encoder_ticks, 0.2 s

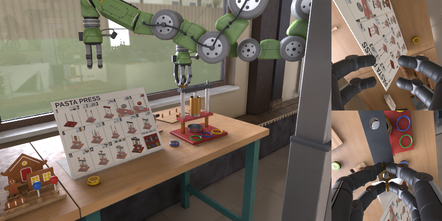R joints -34 14 63 38 115 153 -14, 500 90 275, -1 0 -100, -96 28 0, 0, tips 18 -10 146, 18 5 146, -18 8 147, -18 -7 146. L joints 34 36 67 13 66 -156 7, 532 511 383, -1 2 -100, -91 42 1, 29, tips 19 23 131, 18 -23 131, -18 -23 131, -18 23 130. Torso joints 833. Base. Camera -425 931 509, 75 -60 -28, -63 -78 -2
1657,2209,2760,2481,3360,3794,1890,0,18,-10,146,18,5,146,-18,8,147,-18,-7,146,2438,2452,2815,2198,2793,278,2124,29,19,23,131,18,-23,131,-18,-23,131,-18,23,130,833,0,0,2048

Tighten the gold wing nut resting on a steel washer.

1656,2215,2741,2504,3336,3822,1991,1,18,12,134,18,-23,128,-18,-25,127,-18,22,128,2439,2451,2817,2197,2794,278,2125,30,19,23,131,18,-23,131,-18,-22,131,-18,23,130,833,0,0,2048
